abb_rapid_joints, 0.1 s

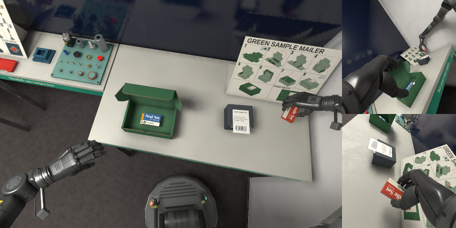R joints 74 72 -84 60 128 -67 -78, 463 -525 917, 0 0 -100, 60 80 0, 47, tips 16 14 125, 21 76 126, 3 75 126, -13 75 122, -27 90 109. L joints 49 103 -76 116 9 50 63, 317 302 1036, 28 -64 -72, -35 63 -70, 76, tips 14 -1 124, 21 -91 125, 3 -92 125, -12 -92 122, -27 -94 107. Torso joints 326. Base. Camera 218 48 1715, 33 -3 -94, -9 -100 0
T_ROB_R: MoveAbsJ [73.6,72.4,-83.6,59.5,127.6,-66.7,-78.1], vmax, fine, tool0;
T_ROB_R: g_MoveTo 46.6;
T_ROB_R: Set_thumb [15.6,13.9,124.7];
T_ROB_R: Set_index [20.8,75.8,125.6];
T_ROB_R: Set_middle [3.4,75.4,125.7];
T_ROB_R: Set_ring [-12.8,75.0,121.9];
T_ROB_R: Set_little [-27.4,90.2,108.9];
T_ROB_L: MoveAbsJ [48.6,103.2,-75.7,115.7,9.3,50.1,62.6], vmax, fine, tool0;
T_ROB_L: g_MoveTo 75.6;
T_ROB_L: Set_thumb [14.5,-1.3,124.4];
T_ROB_L: Set_index [20.6,-91.3,125.4];
T_ROB_L: Set_middle [3.5,-92.4,125.0];
T_ROB_L: Set_ring [-12.4,-92.3,121.7];
T_ROB_L: Set_little [-27.3,-94.2,107.2];
Set_torso [325.8];
Set_base [0.0,0.0,0.0];

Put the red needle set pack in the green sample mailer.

T_ROB_R: MoveAbsJ [73.7,72.5,-83.5,59.7,127.5,-66.9,-77.8], vmax, fine, tool0;
T_ROB_R: g_MoveTo 32.2;
T_ROB_R: Set_thumb [15.7,29.5,122.7];
T_ROB_R: Set_index [20.7,67.6,124.5];
T_ROB_R: Set_middle [3.6,69.8,124.5];
T_ROB_R: Set_ring [-12.5,72.8,121.1];
T_ROB_R: Set_little [-27.3,90.3,108.9];
T_ROB_L: g_MoveTo 75.9;
T_ROB_L: Set_thumb [14.5,-1.1,124.4];
T_ROB_L: Set_index [20.6,-91.5,125.4];
T_ROB_L: Set_middle [3.5,-92.6,125.0];
T_ROB_L: Set_ring [-12.4,-92.5,121.7];
